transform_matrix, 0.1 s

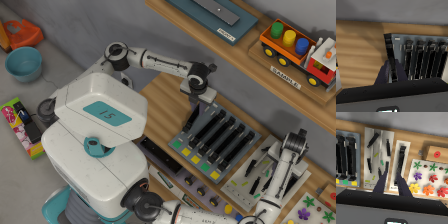R 481 -437 107, 0 0 -100, 3 -100 0, 34. L 497 -32 75, 4 0 -100, 23 -97 1, 24. Base. Camera -254 -656 1734, 35 37 -86, 70 -71 -2
right matrix: 1.000 0.031 0.001 0.481 0.031 -1.000 0.002 -0.437 0.001 -0.002 -1.000 0.107; gripper: 0.034
left matrix: 0.973 0.227 0.037 0.497 0.227 -0.974 0.003 -0.032 0.037 0.006 -0.999 0.075; gripper: 0.024
base: 0.000 0.000 0.000

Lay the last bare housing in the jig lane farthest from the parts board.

left matrix: 0.999 0.045 0.003 0.482 0.045 -0.999 0.000 -0.051 0.003 0.000 -1.000 0.063; gripper: 0.015
